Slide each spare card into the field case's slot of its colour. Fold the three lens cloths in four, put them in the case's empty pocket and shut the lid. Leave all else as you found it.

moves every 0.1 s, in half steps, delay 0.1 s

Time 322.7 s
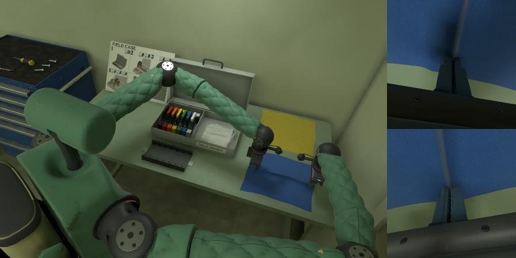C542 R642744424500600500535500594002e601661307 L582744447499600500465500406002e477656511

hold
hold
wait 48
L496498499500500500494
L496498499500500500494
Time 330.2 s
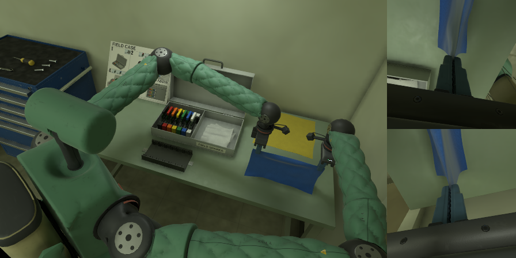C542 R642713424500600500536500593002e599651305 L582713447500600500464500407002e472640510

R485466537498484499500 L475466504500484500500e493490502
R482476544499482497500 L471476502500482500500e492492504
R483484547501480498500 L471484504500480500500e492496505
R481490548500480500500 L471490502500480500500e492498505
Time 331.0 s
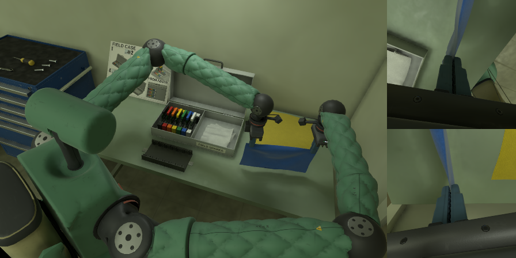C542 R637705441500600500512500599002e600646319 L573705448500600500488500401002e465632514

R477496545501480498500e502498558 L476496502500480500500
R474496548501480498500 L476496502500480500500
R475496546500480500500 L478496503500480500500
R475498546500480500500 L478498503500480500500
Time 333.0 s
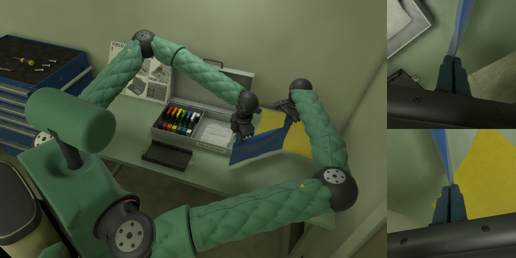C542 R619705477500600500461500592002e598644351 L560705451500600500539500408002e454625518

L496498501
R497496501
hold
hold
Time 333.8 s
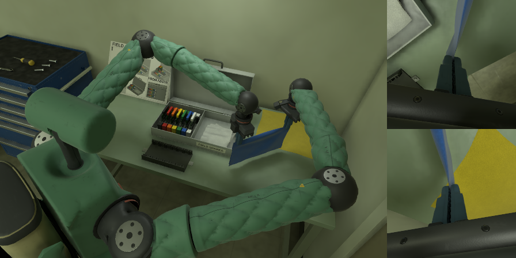C542 R619705477500600500461500592002e598644351 L560705452500600500539500408002e454625518

hold
hold
hold
hold
hold
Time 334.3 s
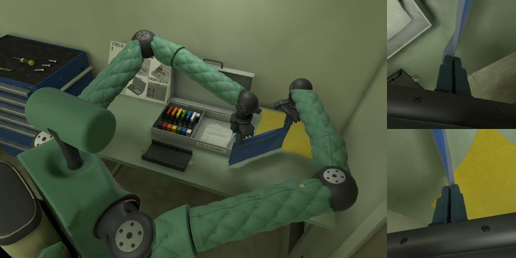C542 R619705477500600500461500592002e598644351 L560705452500600500539500408002e454625518

R498500495503500499500 L498500495502500501500
R500506487504500499500 L501506490506500502500
R505514481506500502500 L505514481508500503500e537502475
R508518477507500505500 L508518477508500503500
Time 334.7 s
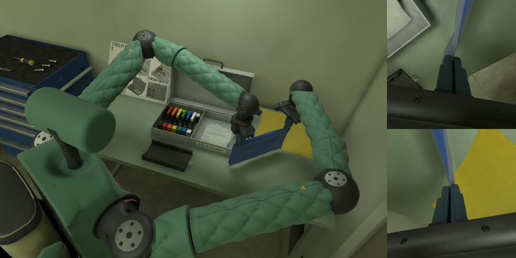C542 R619706475500600502461498592002e599645349 L560706450499600502539502408002e456625517

R506520477509500503500 L509518476509500503500
R507522475509500503500 L509522476509500503500
R507522475509498503500 L507522475509500503500
R508522473511498506500 L507522475509500503500
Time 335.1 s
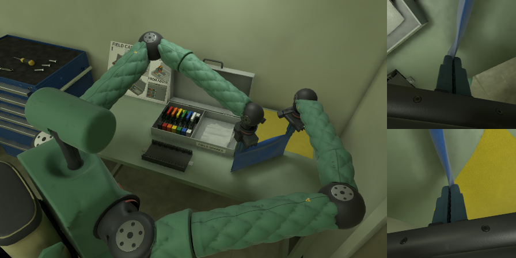C542 R622711470497600508461491592002e600649342 L562711445497600508539509408002e462624511

R508520473511500506500 L508522473511500504500
R508520473511500504500 L510522472513500505500
R509522474513500505500 L508522471513500505500e550508454
R509522474513500505500 L509520474513500505500e549508454
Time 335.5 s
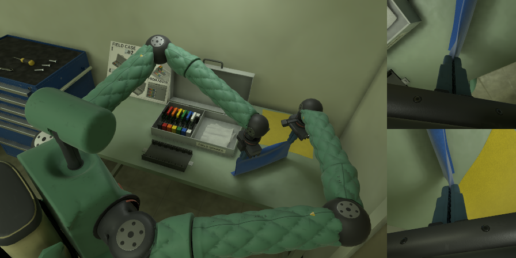C542 R624716465494599516461483591002e602654333 L565716440493598516538518409002e470624504

R508520473512500507500 L509520476513500505500e545510457
R507520475513500505500 L508522473512500507500e549516454
R509522474513500505500 L507522475512500507500e549516452
R509522474515500505500 L507522475513500505500
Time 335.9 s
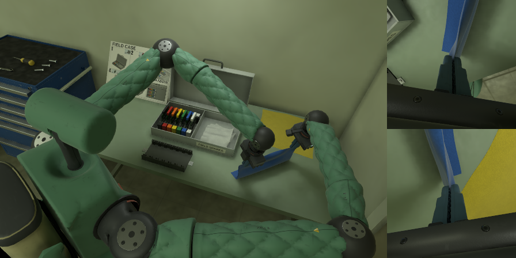C542 R626721459490596525462473589002e603659323 L567721434489596525537527411002e478623495

R507520475514500507500 L508520473513500505500
R507520475512500507500 L508522473513500505500
R509520476513500505500 L509522476515500505500
R509522474513500505500 L509522476513500505500
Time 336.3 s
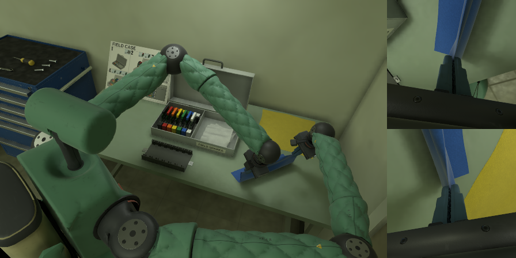C542 R628726454486593534464463586002e602664314 L569726429486593534536537414002e486624486

R508520473515500505500 L509520474513500505500
R508520473514500507500 L508522473513500505500
R507520475512500507500 L507520475515500505500
R509520476513500505500 L509520476513500505500e541526440
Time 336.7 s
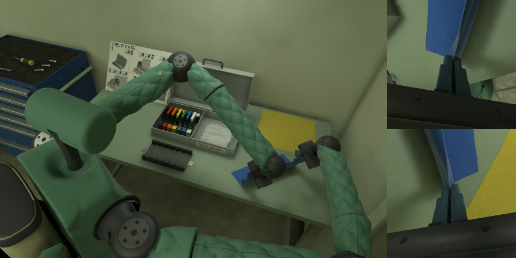C542 R631731448482588543465453581002e602670306 L571732423482589543535547418002e493627476

R509520476513500505500e495524477 L509520474513500505500e540530442
R507520475513500505500 L507520475513500505500e539548457
R506518477513500505500 L506520477513500505500e538566471
R506516479511500504500 L505518481511500506500e533560474
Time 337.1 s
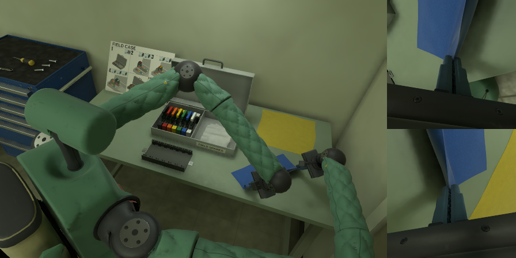C542 R633736443479584551467445577002e600674298 L574736418479583551533555423002e500630466

R505512485509500503500 L504512484508500503500
R502508488506500502500 L502508488506500502500
hold
R496496499
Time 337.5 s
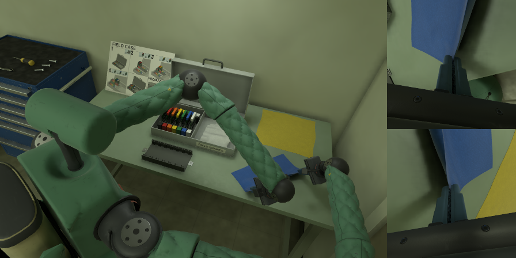C542 R634739440477580555468440573002e599677294 L575739415477580555531560426002e503637462

L497496501
hold
hold
hold
R498496499500500500514 L496496499500500500515
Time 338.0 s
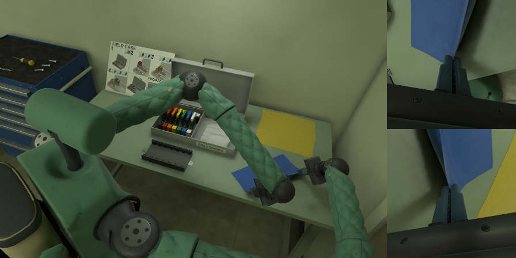C542 R634739440477580555468440574002e599677293 L575739415477580555531560426002e504637461

hold
hold
hold
hold
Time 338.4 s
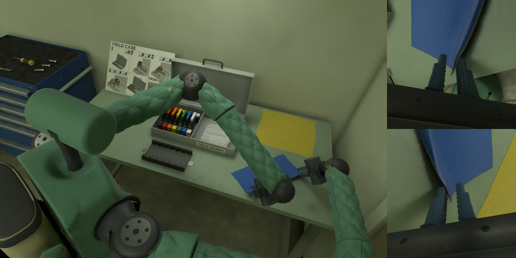C542 R634739440477580555468440574016e599677293 L575739415477580555531560426017e504637461

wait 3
R500496494 L500496494
R504492482499500502500 L506492483
R509484469496502501500 L509484474496500499500
R512472462491504497500 L510472472491504497500
R508458467484506492500 L508458484484506492500
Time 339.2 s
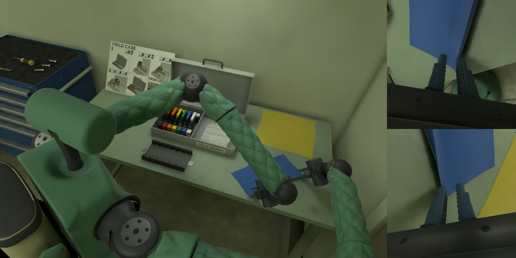C542 R636738437477580555469441574016e598677291 L577738412477580555531559426017e505637459

R502446477478510490500 L503448499478510490500e480486537
R497442486474512491500 L499444515474512491500
R493444489474514491500 L497446520476514491500
R493448489475516493500 L497450526477516492500
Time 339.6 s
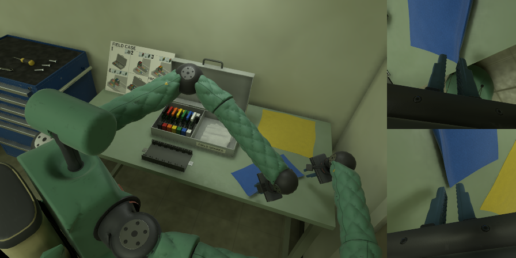C542 R637729432485588544471453584016e598671290 L578729411485589544529547416017e500633468

R490456488479520494500 L494458534479520494500
R486466491481522495500e503472520 L495466543481522495500
R481472493482524498500 L493472549482524496500
R478476496484526498500 L494478551484526496500
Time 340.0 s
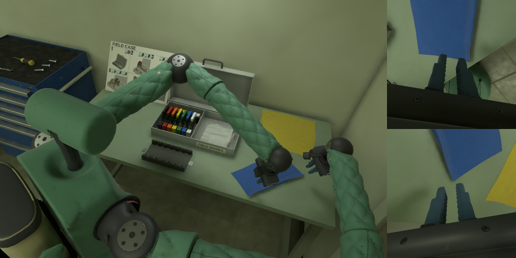C542 R636721429494595531482468593016e598665292 L578721418494595531519532407017e491631482

R475482498487528500500 L496482554486528497500
R475484499489528500500 L496486552489528500500e472520547
R473486499489526500500 L497486550489528500500
R470488500489526500500 L499488551489528500500
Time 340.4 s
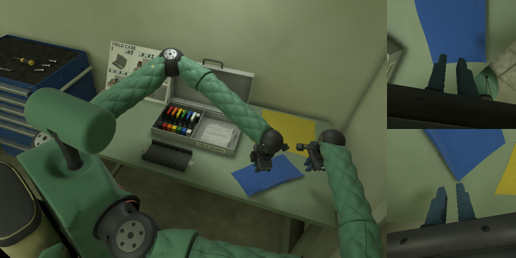C542 R631717429499597522500478597016e598661294 L577717428500598522501522402017e483633496

R469488504489528502500 L501488551489528500500
R470488506489528502500 L501490549489528500500
R469490504490528503500 L503490546491528501500
R470492502490528503500e504488525 L504492542491528501500
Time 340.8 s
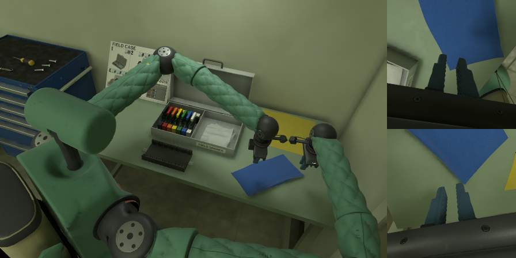C542 R626716430501599515519485597016e599658298 L578716439503599514481514403017e476637506

R470492500492528504500e503488527 L506494536491528501500e491528520
R470492502492528504500 L509494535494528500500
R468496499494530504500 L510496531494530500500
R470498500495530502500 L511498527495530502500
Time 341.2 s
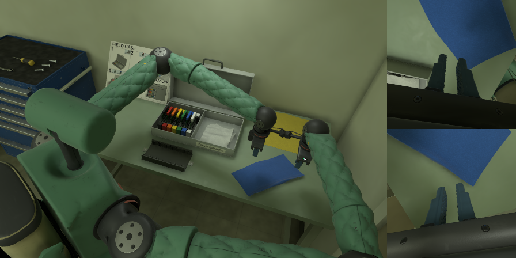C542 R620715430501600509539491592016e599656300 L580715447505600507462509408017e472640511

R473500499495530502500 L513502524495530502500
R474502497497528503500 L514502520496530501500
R474504495499528504500 L515504516496528501500
R474504495499530504500 L517506512497528501500
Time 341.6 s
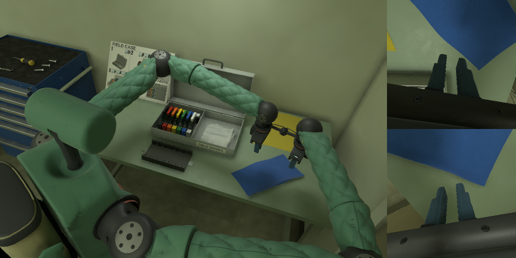C542 R615716430501600505558495582016e599655301 L583715452504600502442504418017e471646514

R476506496499530504500 L516506508498530499500e520528490
R476508496499530502500 L516506508498530499500e521524488
R475508498499530502500 L517508506498530499500
R477506498499530502500e502498511 L518508504497530501500
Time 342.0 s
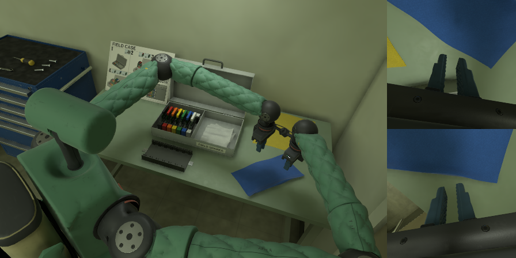C542 R610718429500600505574497567016e599655300 L587717454504600499427503432017e473649513

R477506500499530502500 L516508502497530501500
R478506501499528502500 L515506501500528500500
R480506503499526502500 L513506500500526500500
R484504503499520502500 L511504500498520499500
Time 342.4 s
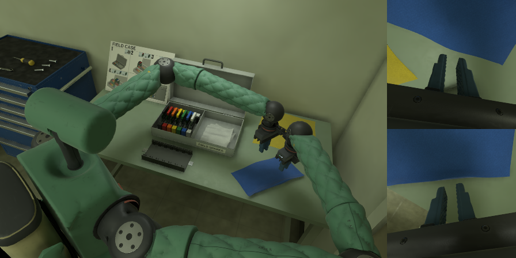C542 R606720429499600504586499550016e599655301 L591720455503600497414501449017e475653512

R487502502499516502500 L507502498498516499500
R491500501499510502500 L503500499500510500500
hold
L498498499500502500500
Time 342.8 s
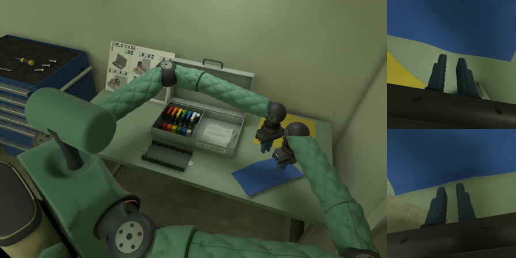C542 R604721429498600504592500539016e599655301 L593721455502600496408500460017e477656511

hold
hold
R496502499503500499540 L497504497500498500540
R497510497503500499540 L496512494500498500540
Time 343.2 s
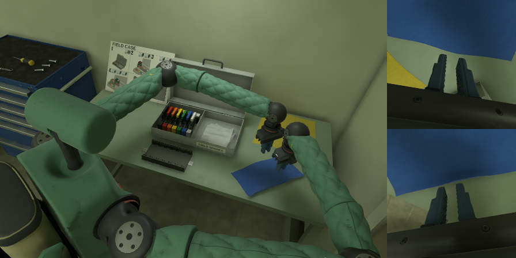C542 R604721429498600504592500539016e599655301 L593721455502600496408500461017e477656511

R498520495501498498540 L496522492500498500540e515516488
R498526495500498500540 L497526490500498500540
R498530495500498500540 L497530490500498500533
R498532493500498500534 L497532490
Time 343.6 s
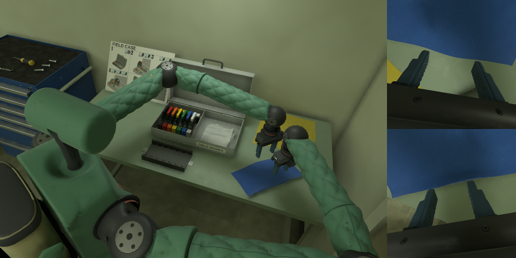C542 R604725429499600505592499540056e599657300 L593725453502600496409500460078e478657510

R498534495e504510512 L496532492
R495536496 L496534492500498500500
R496534499 L498534495
R496534499 L497536497
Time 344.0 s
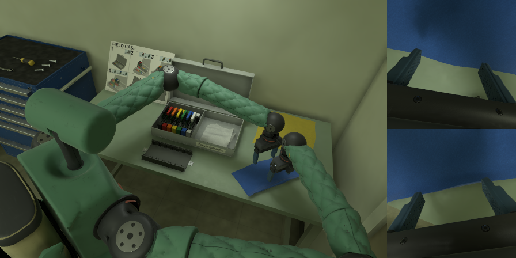C542 R604733428498600505591500541090e599659300 L593733452502600496409500459090e479661510

R498530499 L498532499
R497526501 L497526501e509524493
R498520499 L496520501e509520493
R498514499 L496512499e512518490
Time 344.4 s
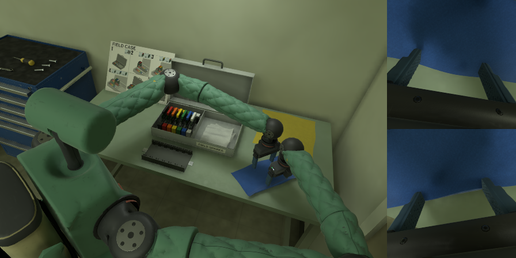C542 R604740428498600505591500541090e600661301 L593740451501600496409500458090e480665510

L498506499
L498500499
hold
hold
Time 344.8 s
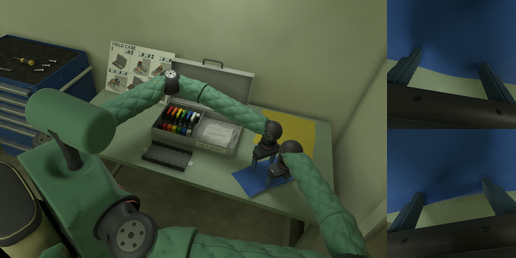C542 R604742427498600505591500541090e600663301 L593742451501600496409500458090e480666510

hold
R496498501 L497498501
R496500501 L498502499
R496502501 L498504499
R498504499 L496504499
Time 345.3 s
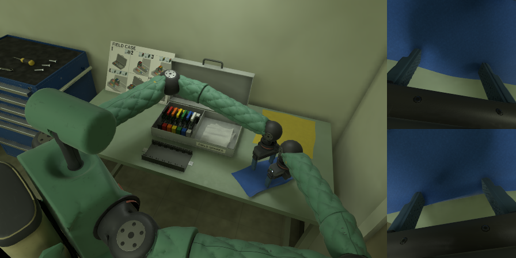C542 R604743428498600505591500541090e600663301 L593743451501600496409500458090e480666510

R498504499 L496504501
R498504499 L496504499
L498504499
R497502501 L498504499
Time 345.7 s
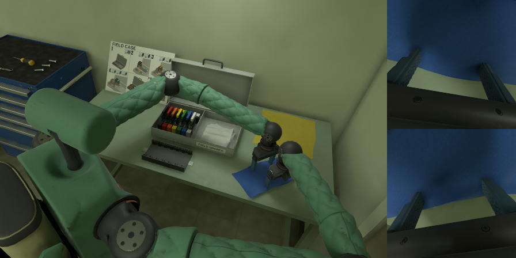C542 R604744428498600505591500541090e600663301 L593744451502600496409500458090e480667510

hold
hold
R498500499500498500460 L498504499498500499460
R498500499501498498490 L498504499498500499490
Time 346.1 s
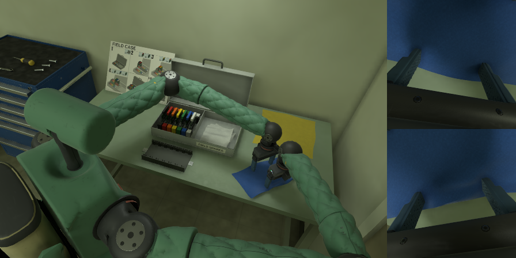C542 R604744428498600504591500541090e600663301 L593744451502600496409500458090e481668509

R498502499501500498490 L498504499500500500490
R496502499501500498490 L498504499500500500490
R496502499500500500490 L496504501500500500490
R497502501500500500490 L496502501498500499490
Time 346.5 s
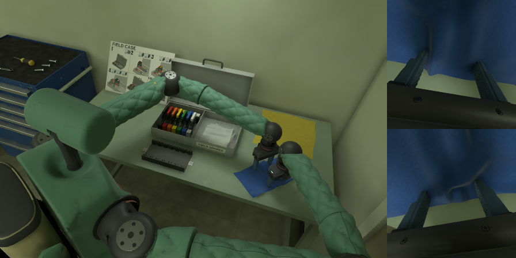C542 R604744428498600504591500542068e600663301 L593744451502600496409500458070e481668509

R497502501500500500490 L497502501500500500490
R498502499501500498490 L498504499500500500490
R498502499501500498490 L498504499500500500490
R498502499500500500490 L496502499500500500490
